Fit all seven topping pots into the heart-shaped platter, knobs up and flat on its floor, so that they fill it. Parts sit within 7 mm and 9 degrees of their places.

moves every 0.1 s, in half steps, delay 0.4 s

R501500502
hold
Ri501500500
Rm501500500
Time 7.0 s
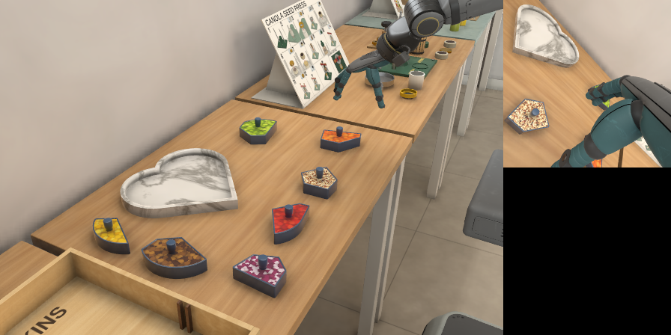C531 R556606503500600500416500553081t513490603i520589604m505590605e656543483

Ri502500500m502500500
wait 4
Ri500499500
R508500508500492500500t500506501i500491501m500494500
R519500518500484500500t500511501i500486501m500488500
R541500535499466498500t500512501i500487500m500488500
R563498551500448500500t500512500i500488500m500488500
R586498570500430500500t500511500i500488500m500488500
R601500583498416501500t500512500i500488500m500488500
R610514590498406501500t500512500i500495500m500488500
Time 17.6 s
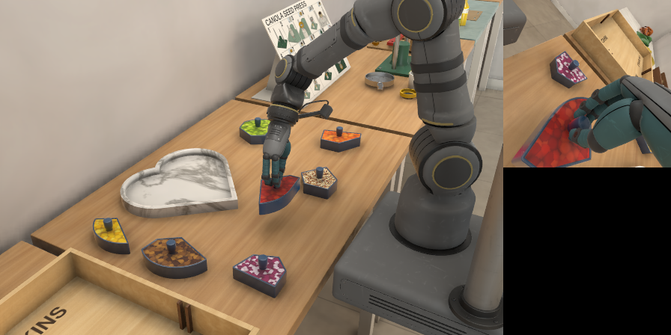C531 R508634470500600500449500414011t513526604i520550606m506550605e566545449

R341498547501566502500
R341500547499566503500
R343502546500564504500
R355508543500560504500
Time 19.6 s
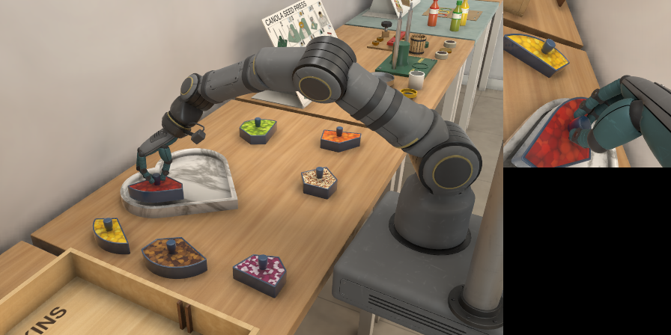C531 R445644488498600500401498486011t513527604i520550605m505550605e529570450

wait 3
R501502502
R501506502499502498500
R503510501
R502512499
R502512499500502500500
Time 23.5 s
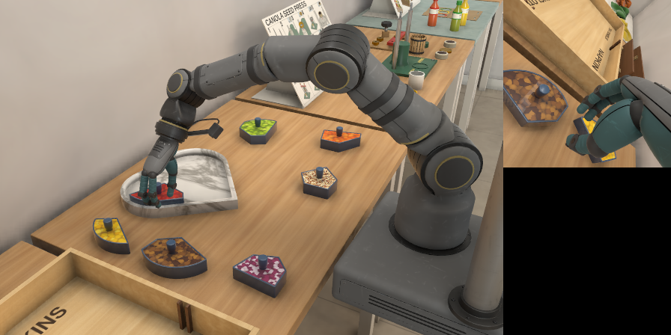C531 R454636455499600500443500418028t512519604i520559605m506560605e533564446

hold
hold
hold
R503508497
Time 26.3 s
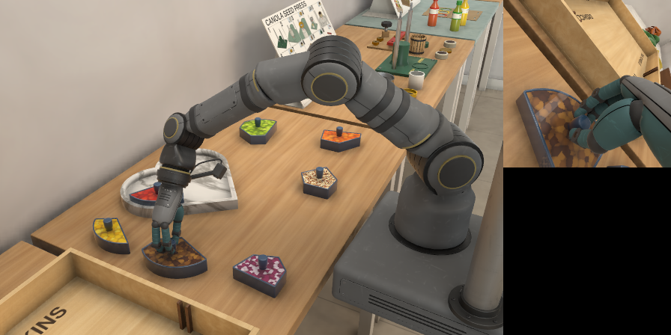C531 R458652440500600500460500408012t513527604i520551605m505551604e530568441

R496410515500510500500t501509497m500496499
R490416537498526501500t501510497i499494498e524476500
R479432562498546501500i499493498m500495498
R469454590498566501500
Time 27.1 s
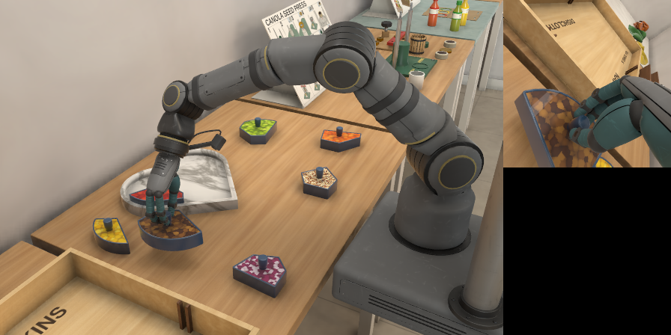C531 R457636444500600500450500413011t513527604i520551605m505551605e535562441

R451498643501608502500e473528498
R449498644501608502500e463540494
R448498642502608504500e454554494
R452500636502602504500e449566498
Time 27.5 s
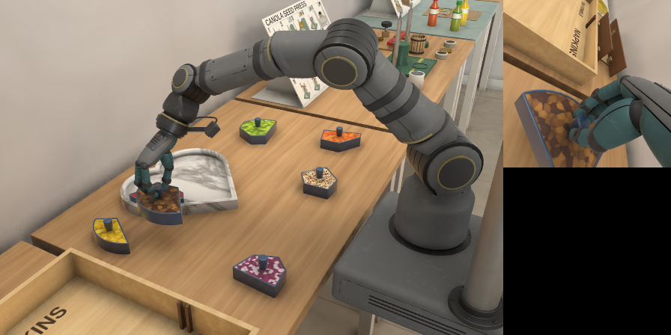C531 R450633462500600499416500446011t513527604i521551605m505550605e536562444

R455506624502592504500
R463518601502576504500
R473534575503556503500
R483542547503536501500
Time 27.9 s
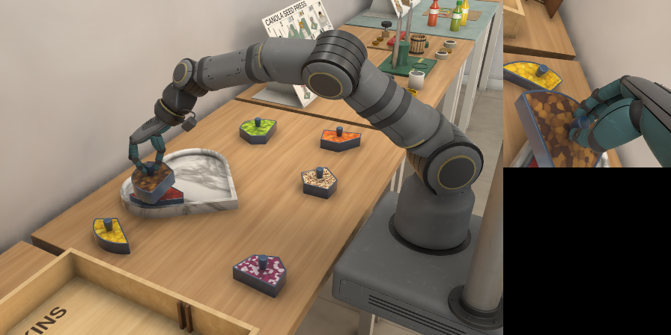C531 R441633487500600499400500507011t513527604i521551605m505550605e529570444

R491538525503520501500
R497526512
hold
hold
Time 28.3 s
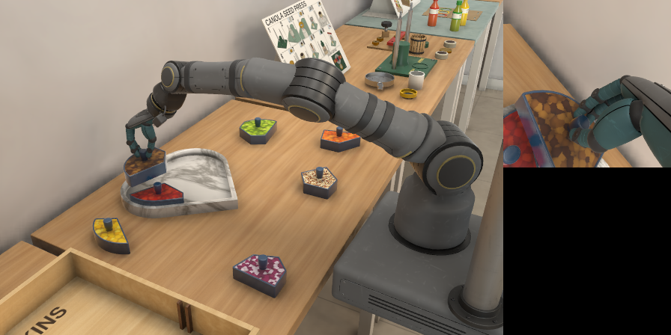C531 R436636501499600500410499543011t513527604i521551605m505550605e523578445

hold
Rt502510497
hold
hold
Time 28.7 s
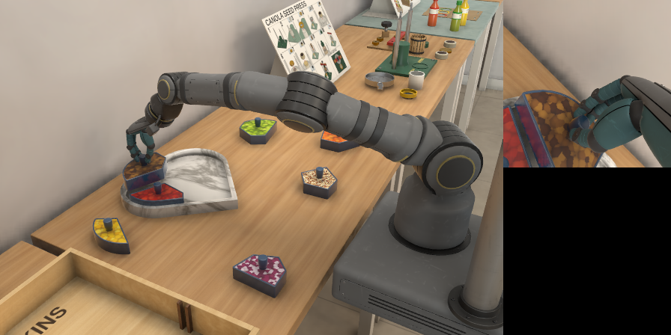C531 R435641505498600501414498551011t513527604i521551605m505550605e521583446

R503498501
R503502501499504503500
R504506500
R503510501
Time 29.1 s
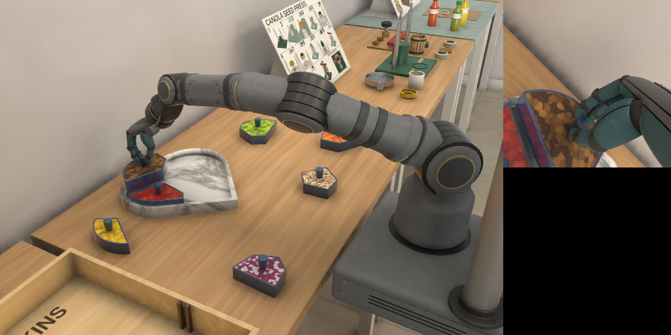C531 R435641505498600501414498551011t513527604i521551605m505550605e521583446

R503512501
R503512501
R503512501
R502512499
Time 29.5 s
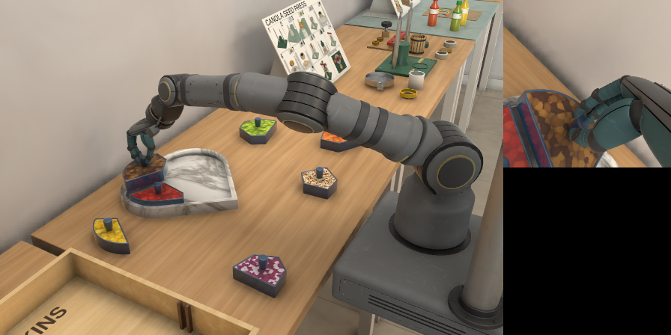C531 R435642505497600501414497552011t513527604i521551605m505550605e521583445

R500514500
R501514502
R501514502
R498512501
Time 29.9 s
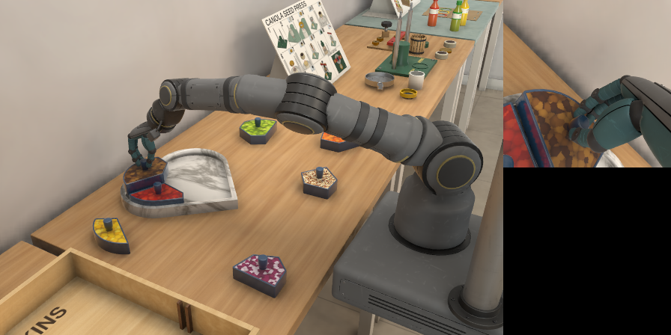C531 R435644505497600501415497552011t513527604i521551605m505550605e521583445

R498512501500498500500
R497512499
R500514500
R500512500
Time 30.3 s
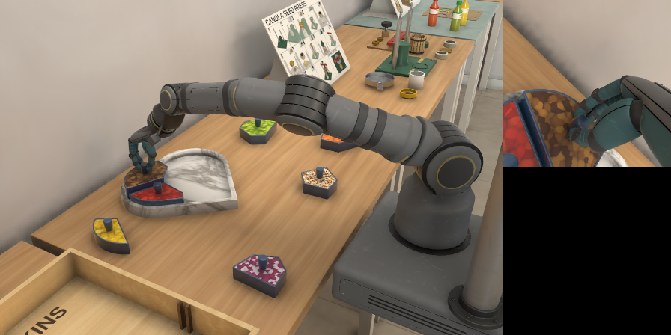C531 R435646504497600501415497552011t513527604i521551605m505550605e521584446

hold
hold
hold
Rt501506499i499496499m500498500
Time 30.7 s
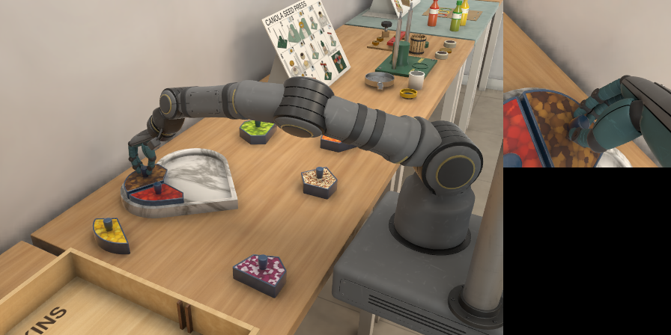C531 R435649504497600501414497552011t513527604i521551605m505550605e520585446

R500496500t500501500i500499500m500499500
R500490500t500499500i500501500m500501500
R500482500t500499500i500502500m500502500
R501466502t500498500i500502500m500502500
R503452503t500498500i500503500m500503500
R511442510500502500500t500494500i500508500m500507500
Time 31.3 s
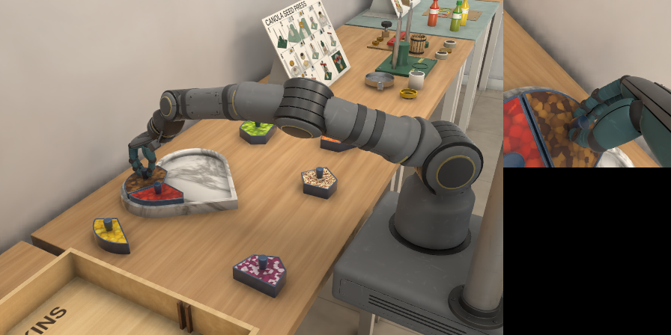C531 R435649504497600501414497551012t513526604i521551606m506551605e520585446

R521438519t500495500i500507500
R543448538500506500500i499504500e515468500
R565460559500510500500m500502500e517464504
R588478582499514498500
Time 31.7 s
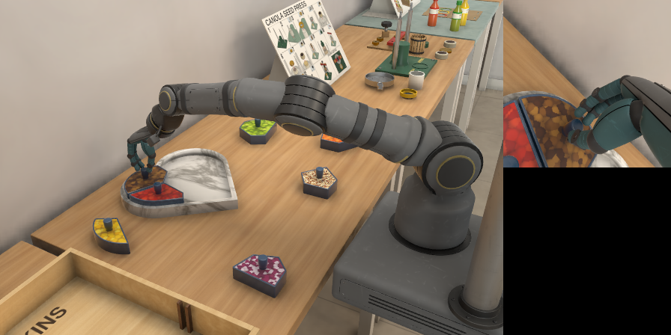C531 R435645504497600501414497551017t513524605i521553606m506553605e521584446

R606486598499516498500
R617496609499518498500
R621498613499518498500
R621500613499518498500e525474544
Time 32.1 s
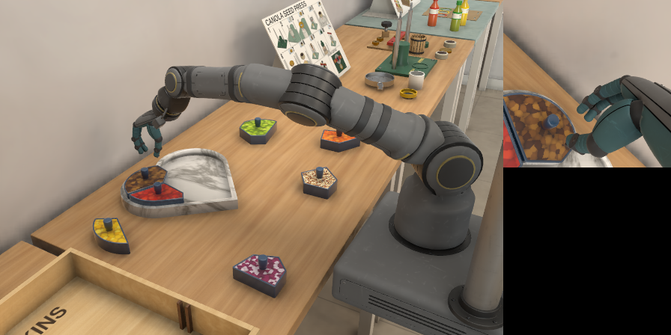C531 R441637510497600501416497554028t513519605i520560606m506559605e524577446

R623498613499518498500e525480548
R623500613499518498500e524486551
R623498613499518498500e524490555
R623500614499518498500e524496560
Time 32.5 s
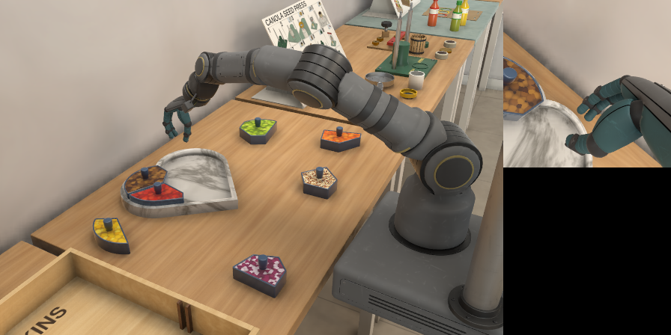C531 R459636527498600501422498562028t513519605i520560606m506560605e528571453

R623500613499518498500e523502564
R623502614499518498500e525508568
R620502612499518498500e526514570
R612502604499518498500e527518567
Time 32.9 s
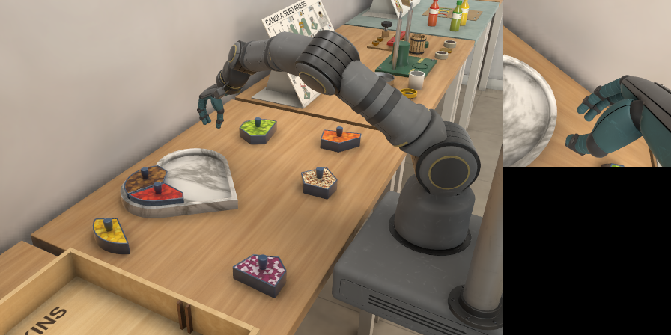C531 R475636542499600500427499568028t513519605i520560606m506560605e531570459

R598500591500516500500e526520561
R576500570500512500500
R554500549500508500500
R530500529
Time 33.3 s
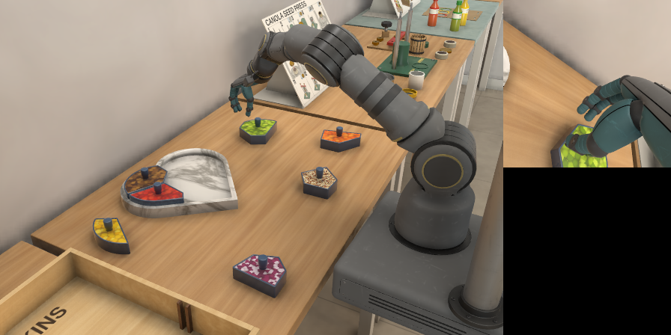C531 R494636560500600500434500575028t513519605i520560606m506560605e535571469

R514500513
hold
hold
hold
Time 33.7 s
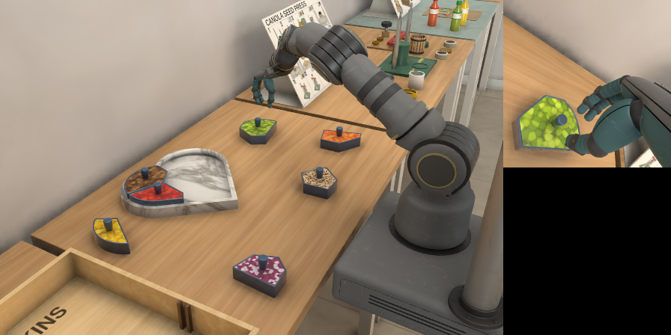C531 R507636572500600500440500580028t513519605i520560606m506560605e538573477

R494508502
R486518504
R473530507
R463540510t500501500i500499500m500499500
R463548510
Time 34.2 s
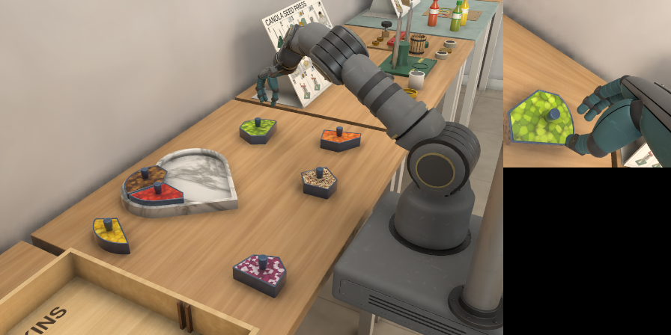C531 R509636574500600500440500580028t513519605i520560606m506560605e539574479

R468554507t500503500i500496500m500497500
R480554504t500503499i500497499m500499499
R490550502t500508499i500496499m500497499
R496540502t500504500i500495500m500495500
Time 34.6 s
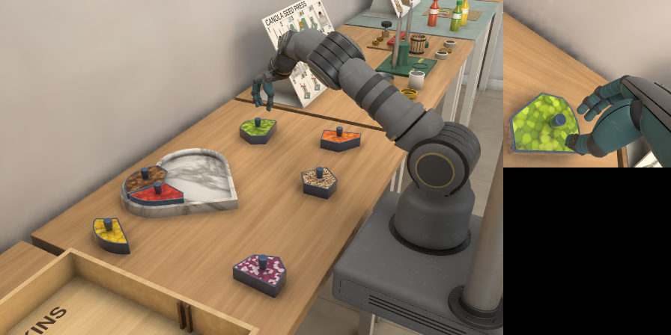C531 R505641575500600500440500580027t513519605i520559606m506559605e538577480

R500530500m500496501
Rt500502500i500496500m500496500
R500510500t500503500i500496500m500495500
R500504500t500502500i500499500m500495500
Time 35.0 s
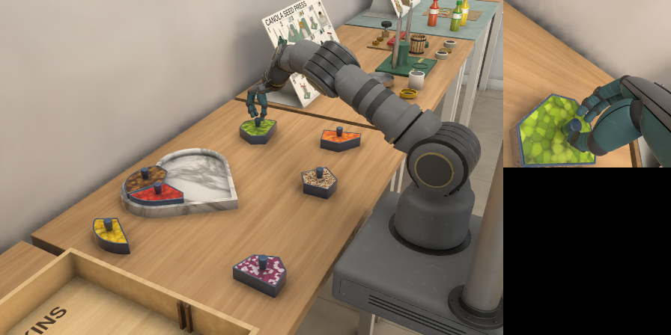C531 R502649575500600500440500580019t513525604i520555605m506556604e537582482

Rt500501500i500499500m499500500
Rt501505499i499497499m500499499
Rt501509497i499495498m500498498
Rt501511497i499494498m500496498
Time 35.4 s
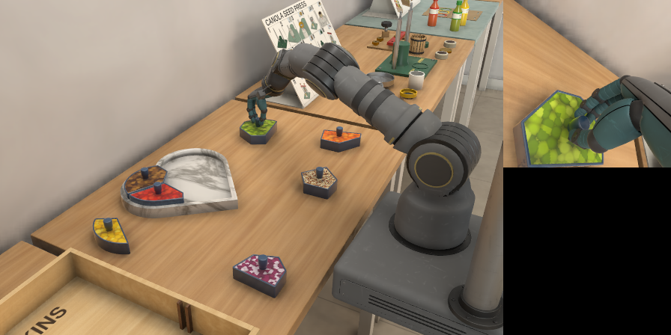C531 R502652575500600500440500580013t513526604i520551606m506551605e536583483

hold
Ri499494498m500496498
R500500500t501510497
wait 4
R500496500
R500488500
R500468500
R500442500
R496422495502498499500e500476485
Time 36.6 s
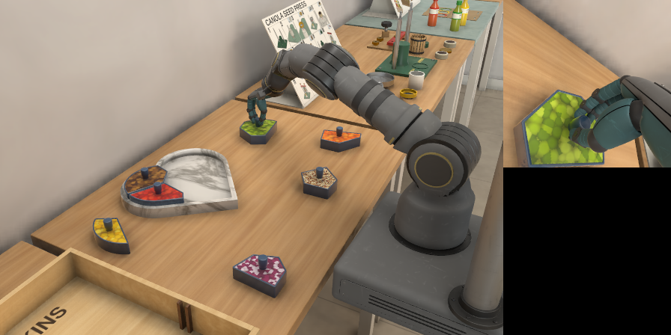C531 R502652575500600500440500580011t513527604i520551605m506551604e536583483

R489410490502494499500e500472480
R473416472500484500500
R455430452500470500500
R435454430500458500500
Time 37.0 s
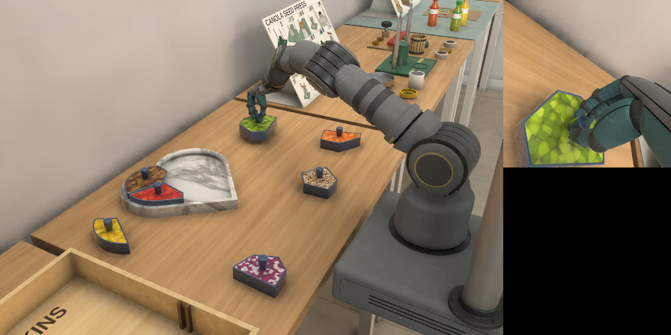C531 R502646575500600500440500580011t513527604i520551605m506551604e537581482

R416474412500446500500
R404488400501438502500
R397494392501434502500e490486472
R396496390501432502500
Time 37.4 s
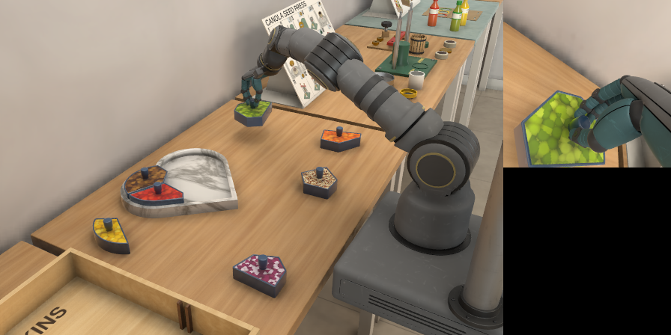C531 R496635569500600500431500572011t513527604i520551605m506551604e537576478

R393496389501432502500
R393498389501432502500
R395498388500432500500
R400500395498436501500
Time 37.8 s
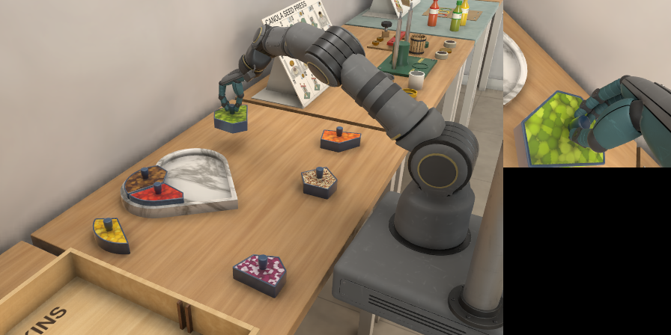C531 R483633556500600501413499549011t513527604i520551605m506551604e536573474

R409506404499440503500
R427518421499452503500
R447534442499464503500
R466538462500478500500
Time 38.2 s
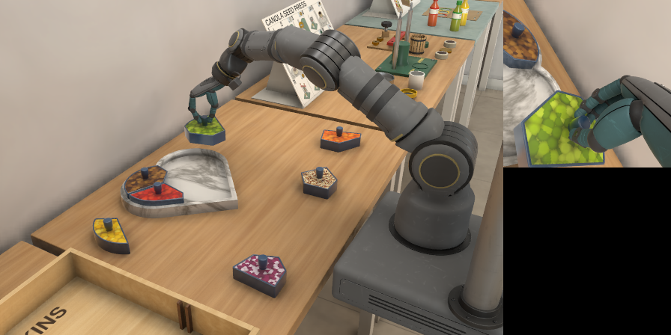C531 R466633538499600501401499514011t513527604i520551605m506551604e534574472

R483536481500488500500
R492524492
hold
hold
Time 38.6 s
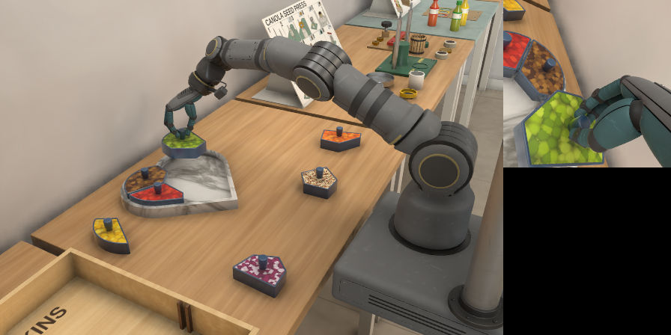C531 R454637526498600500401498489011t513527604i520551605m506551604e531579473

hold
hold
hold
hold
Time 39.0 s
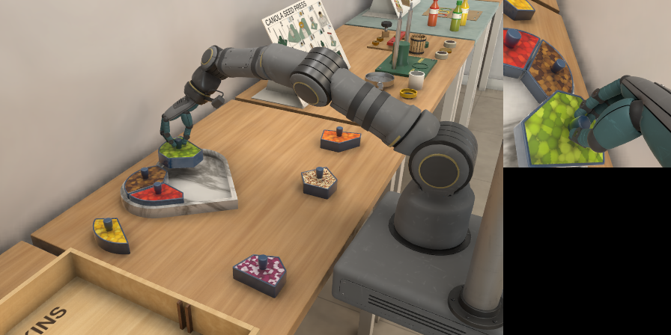C531 R453641525499600500401499485011t513527604i520551605m506551604e530582473

hold
R503496501
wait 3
R500500500
R499502503497498499500m500497499
R499506503
R501510502
R500512500e493510499
R500514500
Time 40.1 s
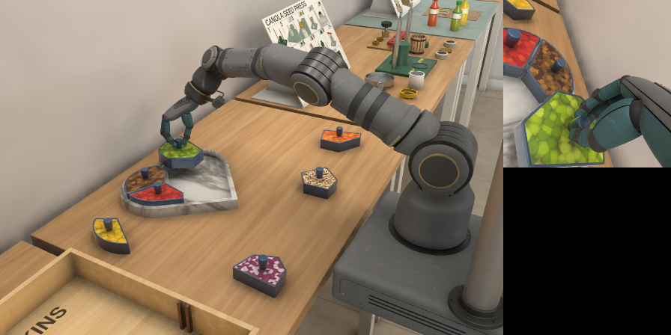C531 R453641525499600500401499485011t513527604i520551605m506551605e530582473

R500514500
R500514500
R503512501
R502512499
